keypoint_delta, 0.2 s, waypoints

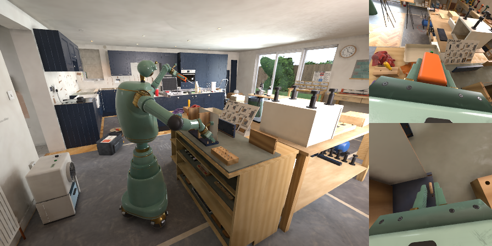R 222 528 1123, 62 74 26, 39 0 -92, 19. L -23 72 1823, 86 49 16, 17 2 -98, 42. Base. Camera 1431, 0 32 95, 100 1 0

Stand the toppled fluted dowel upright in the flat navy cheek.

R499502499 L500499500498500509501501490 B500500500
